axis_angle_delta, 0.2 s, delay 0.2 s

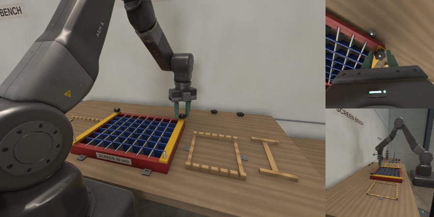R 568 -157 66, 0 0 -100, 58 -81 0, 39. Base. Camera -61 -279 345, 88 30 -36, 31 -95 -2

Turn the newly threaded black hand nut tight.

position: 0.0 0.0 0.0; rotation: 0.00 0.00 1.00 55.5
base: 0.0 0.0 0.0
